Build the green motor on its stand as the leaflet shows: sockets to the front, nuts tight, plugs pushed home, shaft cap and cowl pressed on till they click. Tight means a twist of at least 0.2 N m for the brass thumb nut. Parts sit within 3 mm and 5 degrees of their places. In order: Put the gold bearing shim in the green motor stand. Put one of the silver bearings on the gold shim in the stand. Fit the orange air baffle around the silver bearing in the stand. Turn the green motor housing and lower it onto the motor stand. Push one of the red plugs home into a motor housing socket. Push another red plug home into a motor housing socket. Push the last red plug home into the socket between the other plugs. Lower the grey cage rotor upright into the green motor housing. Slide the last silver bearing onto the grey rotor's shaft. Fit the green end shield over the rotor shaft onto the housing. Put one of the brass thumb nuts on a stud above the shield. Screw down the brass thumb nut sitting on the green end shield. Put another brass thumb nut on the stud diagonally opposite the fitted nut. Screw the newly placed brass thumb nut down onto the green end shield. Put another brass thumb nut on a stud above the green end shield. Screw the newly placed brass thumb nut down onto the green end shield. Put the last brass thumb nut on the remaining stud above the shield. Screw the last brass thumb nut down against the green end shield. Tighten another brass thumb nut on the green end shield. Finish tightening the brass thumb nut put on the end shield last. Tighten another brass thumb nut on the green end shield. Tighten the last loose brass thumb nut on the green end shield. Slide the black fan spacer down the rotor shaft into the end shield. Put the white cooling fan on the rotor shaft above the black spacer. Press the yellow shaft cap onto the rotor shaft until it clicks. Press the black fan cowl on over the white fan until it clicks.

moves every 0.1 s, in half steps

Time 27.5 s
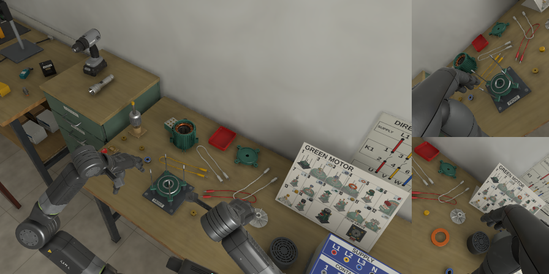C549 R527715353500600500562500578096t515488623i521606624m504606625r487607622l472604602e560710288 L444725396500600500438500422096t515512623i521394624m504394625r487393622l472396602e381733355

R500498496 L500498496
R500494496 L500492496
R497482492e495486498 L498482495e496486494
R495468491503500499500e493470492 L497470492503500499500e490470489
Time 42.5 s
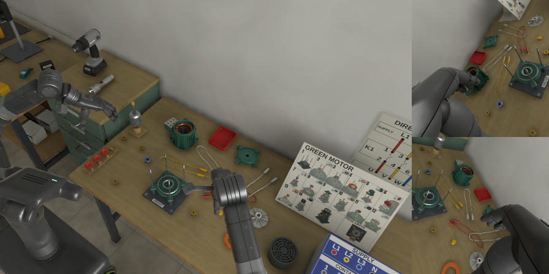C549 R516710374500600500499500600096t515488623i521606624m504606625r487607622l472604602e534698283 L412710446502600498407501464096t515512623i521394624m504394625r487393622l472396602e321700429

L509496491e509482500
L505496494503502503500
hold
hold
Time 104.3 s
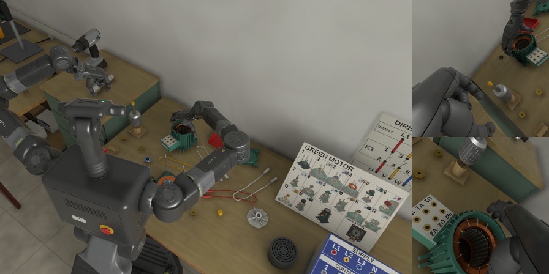C549 R487784511500600499424501565096t515471613i521623613m504623615r488623611l471618591e538719428 L400720502500600500419500442024t516481624i515425625m506457574r490460566l478461559e314700459

hold
hold
R503480497503496499500
R504462495
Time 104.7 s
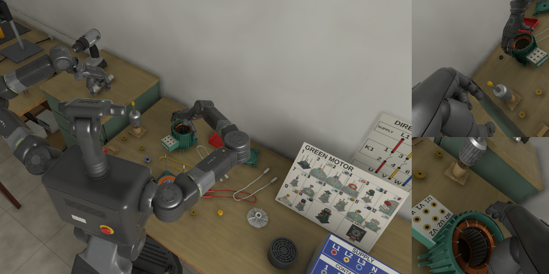C549 R487782511500600500423500564096t515471613i521622614m504623615r488623611l471618591e538718428 L400720502500600500419500442024t516481624i515425625m506457574r490460566l478461559e314700459

R504446495
R502444496
R501462498
hold
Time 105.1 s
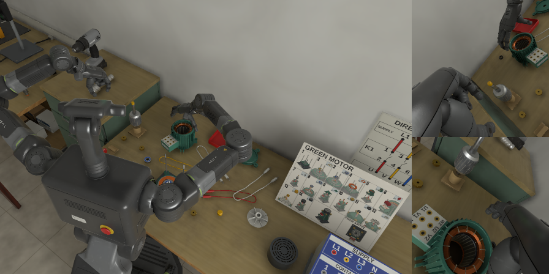C549 R487773510500600500423500564096t515471613i521622614m504623615r488623611l471618591e539714427 L400720502500600500419500442024t516481624i515425625m506457574r490460566l478461559e314700459

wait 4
Rm500499500
Rt500504503i500496503m500497502r500499501
Rt500509506i500490507m500492505r500495504l500498502
Rt499513508i500486509m500488508r500491506l500494506
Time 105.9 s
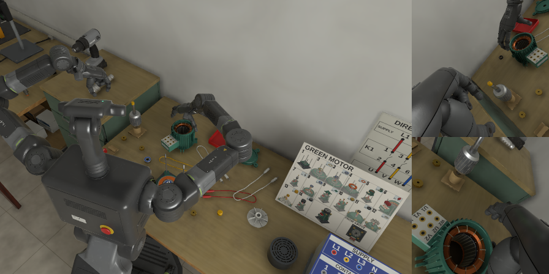C549 R487774510500600500423500564096t515475616i521618617m504620617r488622613l472618592e539714427 L400720502500600500419500442024t516481624i515425625m506457574r490460566l478461559e314700459

Rt500513507i500488507m500487508r500486508l500490508
Rr500490506l499493506
Rr500493504l500495504
Rl501496503
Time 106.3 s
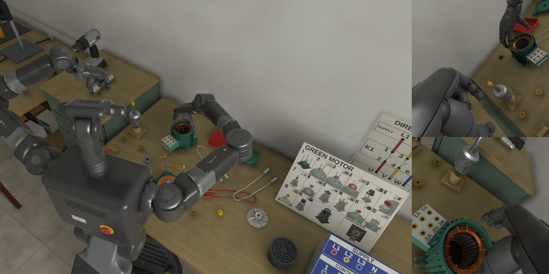C549 R487774510500600500423500564096t515487623i521606624m504607625r488609621l471609599e539714427 L400720502500600500419500442024t516481624i515425625m506457574r490460566l478461559e314700459

Rl501496503
Lt499501500i500499500m500500501
Lt499508501i501491501m499499512
Lt499519501i504480501m498485535
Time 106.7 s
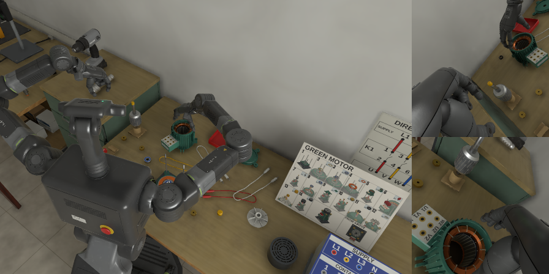C549 R487774510500600500423500564096t515488623i521606624m504607625r488607622l472604602e539714427 L400720502500600500419500442027t515482625i515423626m506457577r490460566l478461559e314700459

Lt500526499i506477500m499462547
Lt500524498i505479498m500442537
Li505487498m502452517
Lm502471502
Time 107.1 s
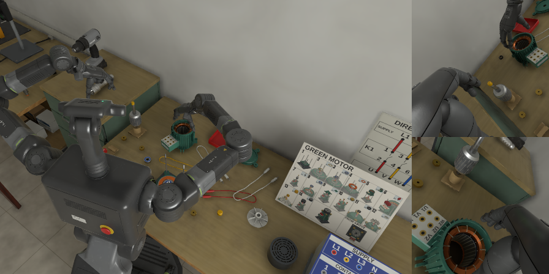C549 R487774510500600500423500564096t515488623i521606624m504607625r488607622l472604602e539714427 L400720502500600500419500442096t515511623i522396625m505404626r490460566l478461559e314700459

hold
hold
Lm500499500
hold
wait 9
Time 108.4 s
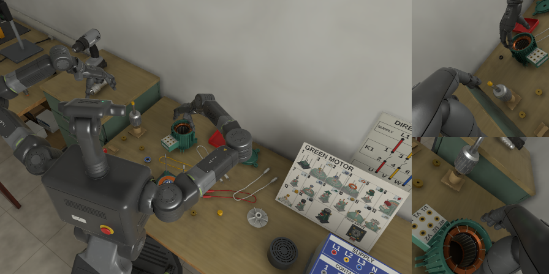C549 R487774510500600500423500564096t515488623i521606624m504607625r488607622l472604602e539714427 L400720502500600500419500442096t515512623i523396625m507393625r490460566l478461559e314700459

R504496500498512499500t500507501i500497501m500496500r500496500l500498501 Lt500492502i500503501m500504500
R505496502497524497500t500513501i500491501m500491500r500491500l500494503e498474499 Lt500491502i500505501m500509500
R505496504497532497500t500515501i500489501m500488500r500488500l500492504 Lt500492501i500504500m500510500
R505494504497534497500t500512500i500488500m500488500r500488500 Lt500495500m500505500
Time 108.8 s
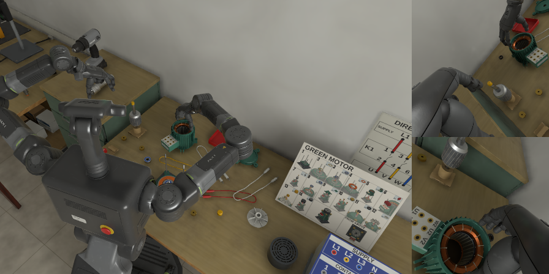C549 R488773511502600498436503576079t515502624i521595626m504596625r488596622l472598606e539710427 L400720502500600500419500442085t515503625i523404627m507403625r490460566l478461559e314700459

R506494505497536497500t500512500i500489500m500488500r500488500l501496502 Lm500503500
R506496505496536498500t500512500i500488500m500488500r500488500l501493503e486462507 L503500497500502500500i501497498
R506496505495536498500t500506500i500488500m500488500r500488500l501488503e482466511 L518510495504508502500t500496501i501494499m500503500
R506494505495538498500t500505500i500496500m500495500r500495500l500490502e482470511 L532522493507518503500t501481501i500502500m500509500r500500498l501499499
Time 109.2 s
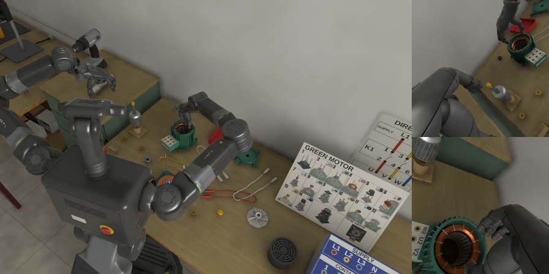C549 R489773513503600493458507590052t515513624i521581625m504581625r488581622l473587609e536703428 L402722502499600502416500445081t515499625i524402627m507405625r490460566l478461559e314700460

R506498505495538498500t500502500i500496500m500495500r500496500e479474512 L546536490508526506500t500501500i500497498m499500500r500500501l501500501
R506496505495536498500t500511499i500495500m500498500l500496500e480472511 L555542490510532507500i500500499m500498500r500500501
R508494506496536498500t500499500i500498500l500498500e478470510 L560544488511536505500i500500499l500500501
R507498503495536498500t500509499i500494499m500497500l500497500 L560548488512536503500
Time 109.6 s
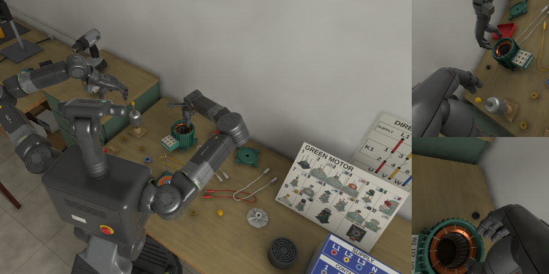C549 R491773514502599489483511598045t515518624i521577626m504579625r488579622l473582609e532697430 L413731501496600509406500466082t515501625i523404626m506405625r490460566l479461560e319700465

R506494505494538499500t500496500i500501500m500499500 L560546488514536502500
R506494505494538499500 L560546488514536502500
R508496506496538500500m500501500 L560546488513536501500
R506496505496536500500 L560546488513536501500
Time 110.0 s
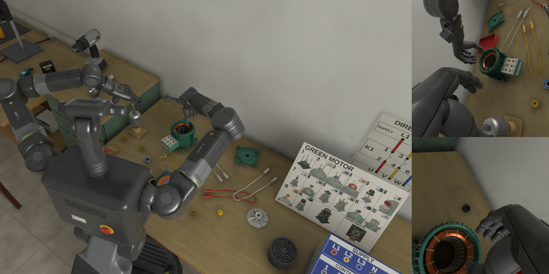C549 R492772516498599485510515598046t515516624i521578626m504578625r488579622l473581609e527694433 L426741499498598519400500492082t515502625i523404626m506405625r490460566l479461560e327701472

R507496503495536502500 L558546489513534499500
R507496503493538501500 L558546489514534498500e540512527
R506496505493538501500e470492517 L558548489512536497500
R506496505495536502500 L558548489514536498500
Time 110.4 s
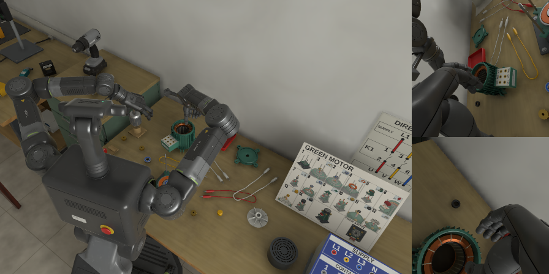C549 R493772517492598481536520591047t515516624i521578626m504578625r488579622l473581609e523693436 L438752498505596528402500517082t515502625i523404626m506405625r490460566l479461560e335704478

R509496504496534500500 L556546488512534497500
R507496503495534502500 L558546489513536495500
R507496503497534503500e493518510 L558546489513536495500
R505496502497530503500 L558546489511536494500
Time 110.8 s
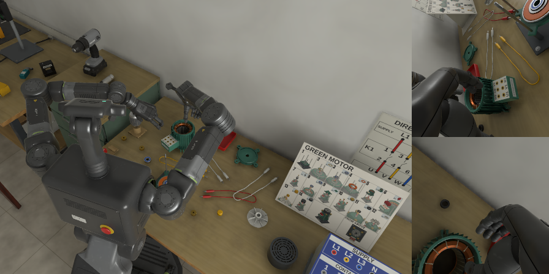C549 R494771518486597481557524579047t515516624i521578626m504578625r488579622l473581609e519694438 L450762496515593534409500542082t515502625i523404626m506405625r490460566l479461560e344710483

R504498500497518501500 L558548489511536494500
L557548491512534492500
L554546492510534492500
L552544491510534492500
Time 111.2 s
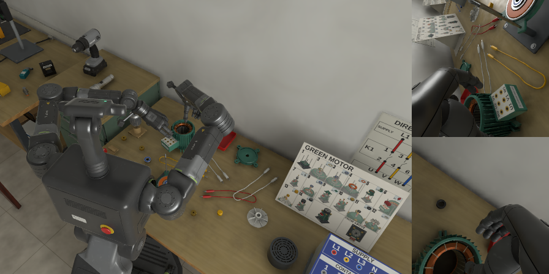C549 R494771518485597481561525576047t515516624i521578626m504578625r488579622l473581609e519695439 L463772495529589535422500563082t515502625i523404626m506405625r490460566l479461560e355719487

R501498498 L544536491508528493500e541536507
L534528493507522494500e531526505
L517514497504512495500
hold
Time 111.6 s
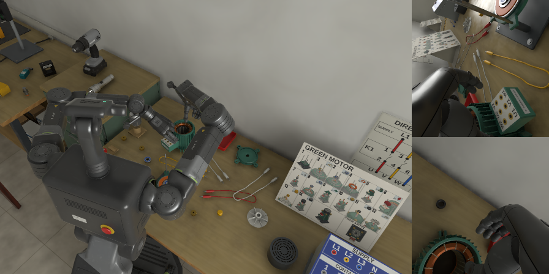C549 R495771518485597481560525576047t515516624i521578626m504578625r488579622l473581609e519695439 L469777494537586534432500573082t515502625i523404626m506405625r490460566l479461560e361725488

L499496497
hold
L501498498
hold
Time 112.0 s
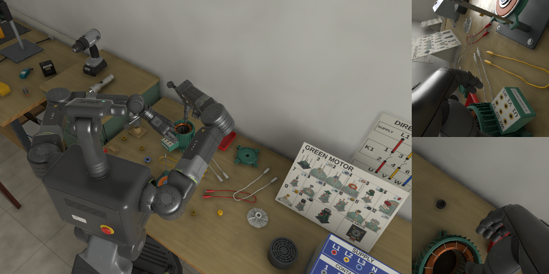C549 R494771518485597481560524576047t515516624i521578626m504578625r488579622l473581609e519695439 L469777494537586534431500573082t515502625i523404626m506405625r490460566l479461560e361725488

hold
hold
R499498497
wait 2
R499514497e505518504 L499508497
R497530497e506532505 L498518495499500502500
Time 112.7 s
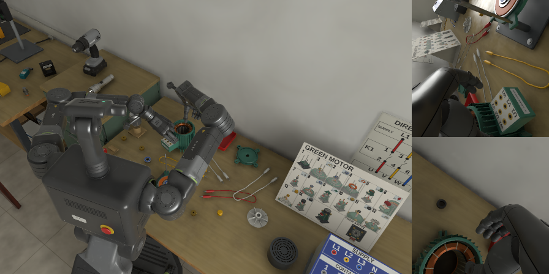C549 R494773518485597481560525576047t515516624i521578626m504578625r488579622l473581609e519696439 L469778494536587534431500573082t515502625i523404626m506405625r490460566l479461560e361725488

R500548496e506536505 L498528495
R501554498e501536507 L499532497
R499564497e499540508 L499538497
R498560499e499544508 L501534498
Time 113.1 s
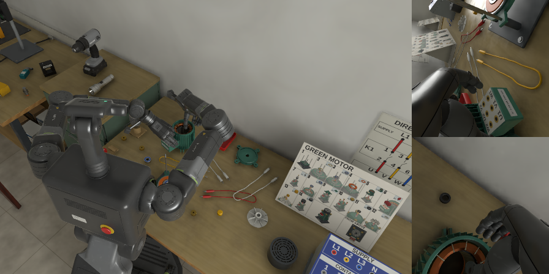C549 R494785518485597481560525576047t515516624i521578626m504578625r488579622l473581609e520704441 L469785494536587534431500573082t515502625i523404626m506405625r490460566l479461560e361728488

R499558497e501550507 L499534497
R499548497e503546503 L499530497
R501536498e498530504 L501520498
R501524498 L501512498
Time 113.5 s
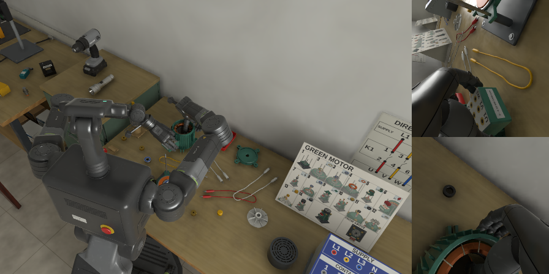C549 R494795518485597481560525576047t515516624i521578626m504578625r488579622l473581609e520712442 L469791494536587534431500573082t515502625i523404626m506405625r490460566l479461560e362732487

R499512497 L499508497
L499502497
R499498497
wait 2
R501498498
L501496498
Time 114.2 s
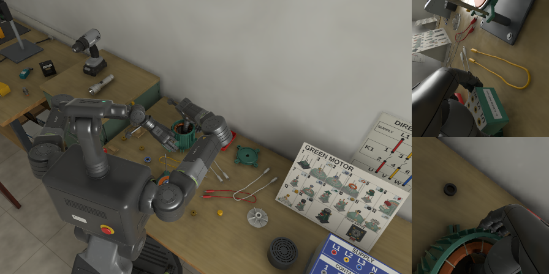C549 R494796518485597481560524576047t515516624i521578626m504578625r488579622l473581609e520713442 L469792494536587534431500573082t515502625i523404626m506405625r490460566l479461560e362732487

L502496496
hold
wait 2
Rt500505500i500495500m500495500r500495500l500496500 Lt500496500i500503500m500505500
hold
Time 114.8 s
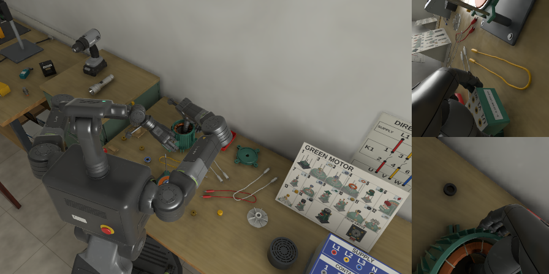C549 R494796518485597481560525576045t515516624i521577626m504577625r488578622l473580609e520713442 L469792494536587534431500573080t515501625i523405626m506406625r490460566l479461560e362732487

Ri500495500m500495500r500495500l500495500 Li500503500m500505500
Rt500504500i500494500m500495500r500495500l500495500 Lt500497500i500503500m500505500
Ri500495500m500495500r500495500l500495500 Lt500497500i500503500m500505500
Rt500503500i500494500m500495500r500495500l500495500 Lt500497500i500503500m500505500
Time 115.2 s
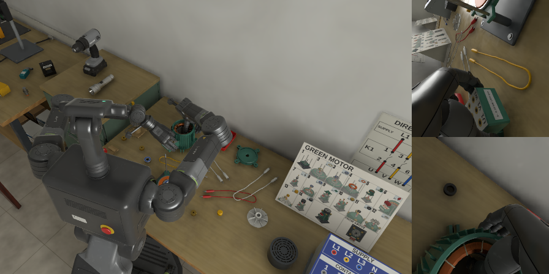C549 R494796518485597481560524576033t515522624i521569626m504570625r488571622l472573609e520713442 L469792494536587534431500573070t515496625i523409626m506413625r490460566l479461560e362732487

Rt500503500i500494500m500495500r500495500l500495500 Lt500497500i500503500m500505500
Rt500504500i500499500m500495500r500495500l500495500 Lt500497500i500503500m500505500
Rm500495500r500495500l500495500 Lt500497500i500503500m500505500
Rt500499500m500495500r500495500l500495500 Lt500497500i500503500m500500499
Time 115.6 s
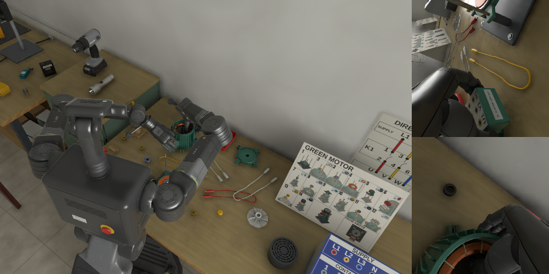C549 R494796518485597481560524576026t515525624i521568626m504565625r488565622l472567609e520713442 L469792494536587534431500573063t515493625i523413626m506417626r490460566l479461560e362732487

Rt500508498i500492498m500498499r500495500l500495500 Lt500502500i500503500
Rt502527491i499482495m500493497 Li500503500
Rt505542480i499474490m501489494 Li500503500
Rt505542480i499474490m501488495 Li500504500m500500501
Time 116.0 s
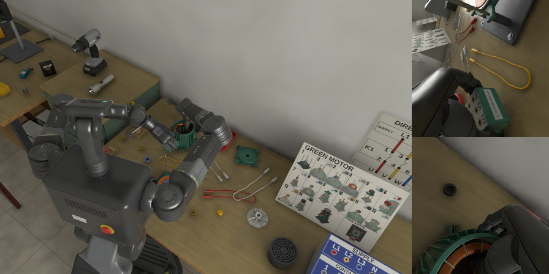C549 R494796518485597481560524576022t516528624i521566625m504564625r488560622l472562609e520713442 L469792494536587534431500573064t515495625i523416626m506416625r490460566l479461560e362732487

Rm501487494
Rt504542478i498472489m500486494 Li501500500
Lt501481499i500508499m500509498r500500498l500500499
Lt503461493i499518497m499518495r500500497l500500497
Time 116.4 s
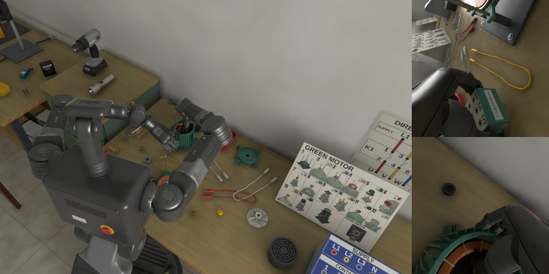C549 R494796518485597481561524576021t517528624i527565626m503564625r488560622l472562609e520713442 L469792494536587534431500573060t515493625i524418626m506418625r490460566l479461560e362732487

Lt504450486i498525495m499524493l501500497
Li498525495r500500497
Lt504450484i498529494m499527492r500500497l501499498
Li498529493l500500498
Rt503543477i491472487 Lt504450483r500500497l500500498
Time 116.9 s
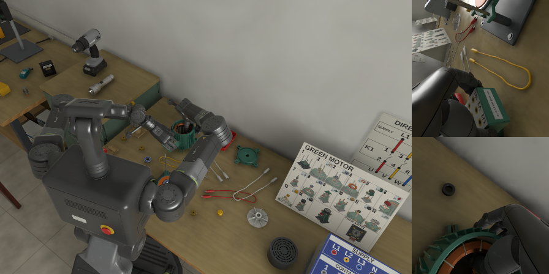C549 R494796518486597482562523575021t518528624i529565626m503563625r488560622l472562609e519713442 L469792494536587534431500573056t515490625i524419625m506419625r490460561l479460555e362732487

Ll500500498
Lr500500497l500499498
R501484498499498502500 L498482499
R501460498 L498458499r500499498l500499498
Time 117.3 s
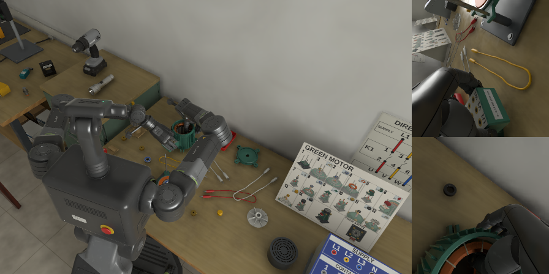C549 R494796518485597481561524576021t516529623i524566626m502564625r488560622l472562609e520713442 L469792494535587534431500573056t515490625i524419625m506419625r491460558l479460553e362732487

R503426499t505542478m503486493 L501424498
R503390499i497473489m502488495e508444488 L500398496e491444505
R501366498e505434485 L495380491r499499499l500499499
R501366498e502442486 L495380491
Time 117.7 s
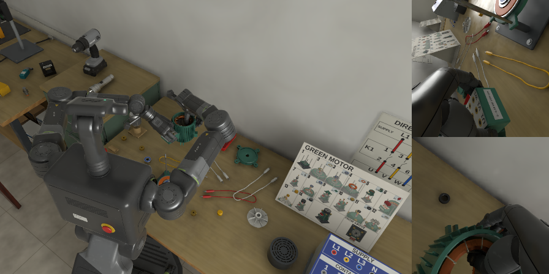C549 R494780518485597481561524576020t518529623i526566626m504564625r488560622l472562609e522703440 L469774494536587534431500573056t515490625i524419625m506419625r490459557l478459552e361722488

R502374501e499454488 L496386494e502468501
R504382502e496456489 L499390497m500527491r500498499e504456500
R505380502e492456490 L499390497e501448498
R504378500e489456491 L498388495e508444497
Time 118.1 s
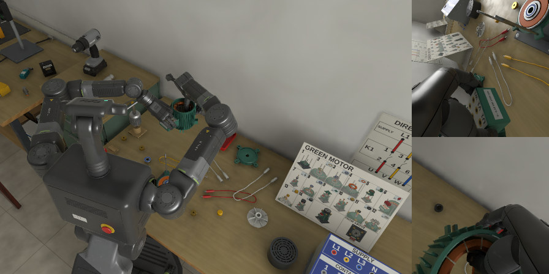C549 R494758518486597481561524576020t518529624i527566626m504564625r488560622l472562609e521693437 L469752494536587534431500573056t515490625i525419625m507419625r490457556l478458551e361712488

R503386499e486460492 L497396492e508454497
R503396499e485466495 L496406494e505460498
R503424499e487480499 L496434494e507474499
R504456502e491492500 L496466494e504488500
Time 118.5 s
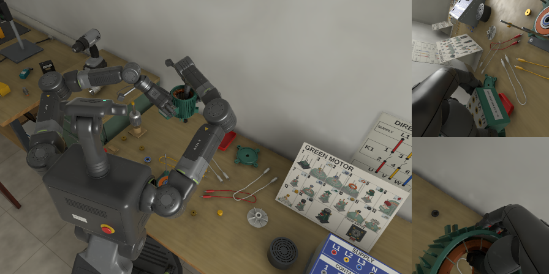C549 R494740518486597481561524576020t519529624i527566626m504564625r488560622l472562609e520686435 L469735494536587534431500573056t515490625i525419625m507419625r490457556l478458551e362704487

Re494500504 L498488495e501498503
Rt503543477 Le500500500
hold
hold
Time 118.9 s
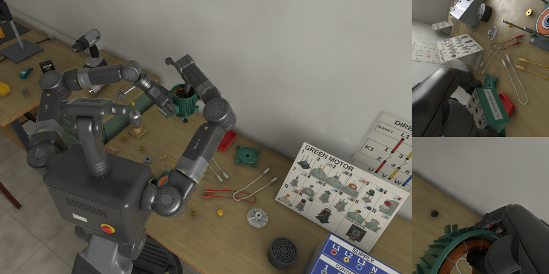C549 R494740518486597481561524576020t518529624i527566626m504564625r488560622l472562609e519685435 L469734494536587534431500573056t515490625i525419625m507419625r490457556l478458551e362703487

B497500500
B486498500
B472497500
B458495500
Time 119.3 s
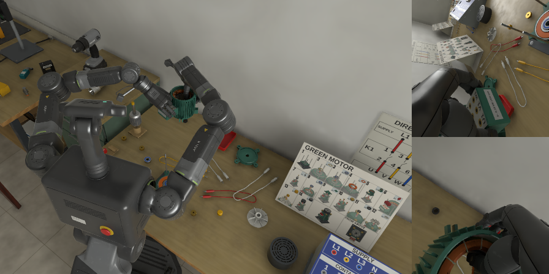C549 R493741514486597480560524576020t519529624i527566626m504564625r488560622l472562609e518685429 L468735490535587534431500572056t515490625i525419625m507419625r490457556l478458551e360703482

B447494499
Ri493472488 B440494499
B438494499
B442494500
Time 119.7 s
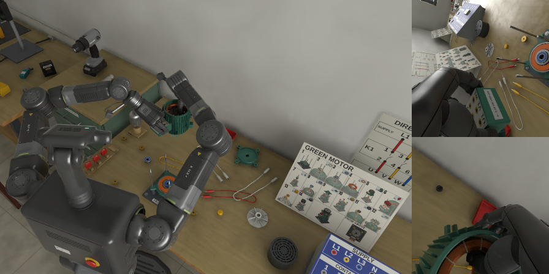C549 R487739488486597481561523576020t519529624i528565626m504563625r488560622l472562609e513685405 L462733464536587535431499573056t515490625i525419625m507419625r490457556l478458551e355703458

B449494500
B459495500
B472497500
B486499500
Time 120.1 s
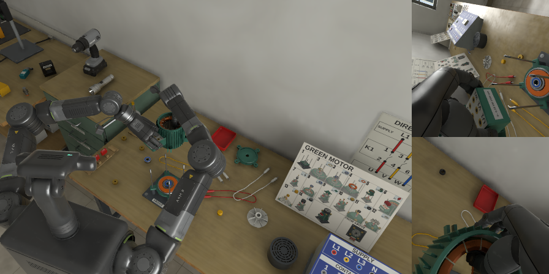C549 R483739471486597481561524576020t519529624i528565626m504563625r488560622l472562609e508686388 L458734446536587535431499573056t515490625i525419625m507419625r490457556l478458551e351703441

hold
hold
hold
hold
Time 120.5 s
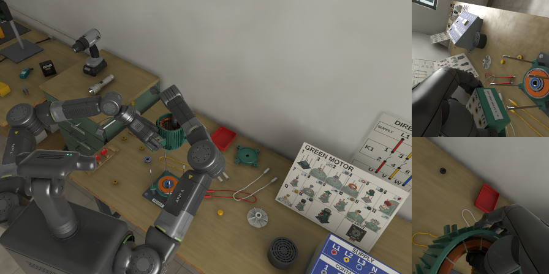C549 R483740472486597480561524576020t519529624i528565626m504563625r488560622l472562609e508686388 L458735448535587534431500573056t515490625i525419625m507419625r490457556l478458551e351704440

hold
Rt503543476i492471487
hold
hold
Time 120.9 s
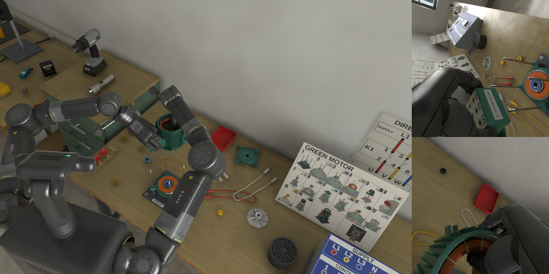C549 R483739470486597481561524576020t518529624i519566625m503563625r488560622l472562609e508685387 L458734446536587534431500573056t515490625i525419625m507419625r490457556l478458551e351703440

Ri501474489
hold
R498484490500500500500 L497490488
R495482478500496500500 L496486474500498500500
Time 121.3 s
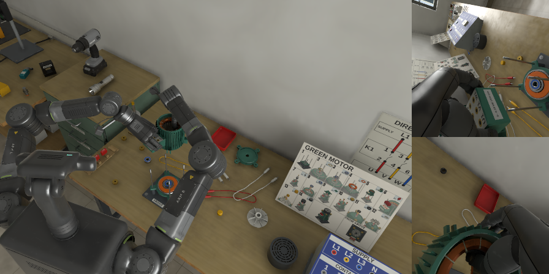C549 R483740470486597481560524576020t520529624i524566626m504563625r488560622l472562609e508685387 L458734446536587534431500573056t516491625i525419625m507419625r490457556l478458551e351703440

R495478467502494501500t501543476i496473488 L497484459501494498500
R496474456501492503500 L499484445503492499500
R493474447499490502500 L499484434502490501500
R490476439499488502500 L502484424500488500500e503468493
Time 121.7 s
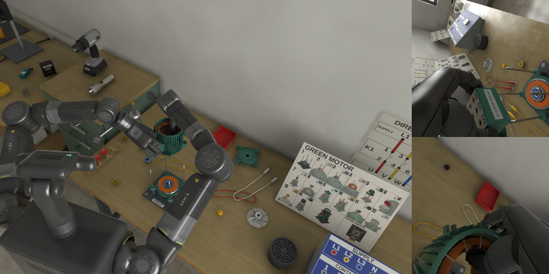C549 R482738462488597481556523579020t520529624i525566626m504563625r488560622l472562609e514683381 L458732437533587536427499569056t516490625i525419625m507419625r490457556l478458551e350699439

R490480434501486503500 L501486419501488498500e500458489
R489482431501486503500e536488459 L500490417501488498500e508458488
R489490436499488502500e529492465 L500498423501488498500e513464491
R492504450499488502500t500542476i495472488e524500476 L500510436500490500500e517474492
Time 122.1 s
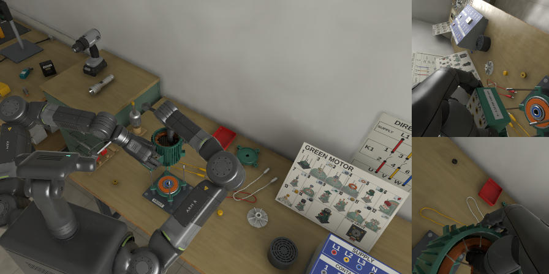C549 R480737448490598481549522584020t520529624i525566626m504563625r488560622l472562609e521680373 L459732421530587540421499562056t516490625i525419625m507419625r490457556l478458551e351691437

R493516466499490502500e519510487 L500520456500492500500e517486497
R498516486e511512496 L499522478e513500501
R499510497498498504500t502542477i500473489e504510502 L498516490e503504503
Re500504504 L497506497e500504500
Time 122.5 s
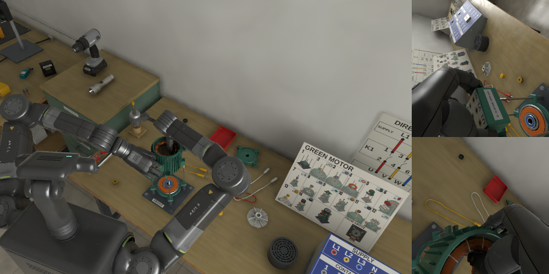C549 R479743444490597480545523586020t517529623i517566625m503564625r488560622l472562609e524682371 L459738416528587540419499559056t515490625i525419625m508419625r490457556l478458551e354689437

hold
R498484499 Lt505449483
hold
R497486501501498498500t502542477 L495494496502498496500
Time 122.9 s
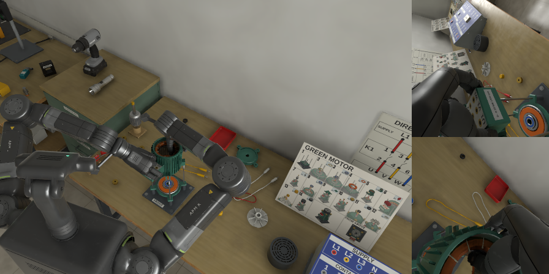C549 R479743444490597480545523587020t517529624i516566625m503564625r488560622l472562609e525682371 L459738415529587540419499559056t515490625i525419625m508419625r490457556l478458551e354690437

R495484502503496493500 L498500495504492491500
R493482501505494489500 L497504492507492490500
R496482500 L497498492506494492500
hold
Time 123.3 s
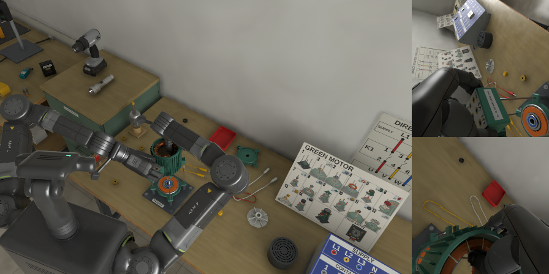C549 R479743444496598483543517589020t517529624i516566625m503564625r488560622l472562609e524681371 L459739415532584544417502556056t515490625i525419625m508419625r490457556l478458551e353690437

Rt501542477i504472489 L497492497
hold
R499488502 L497494497
R497492501500498500500 L497498497502500501500
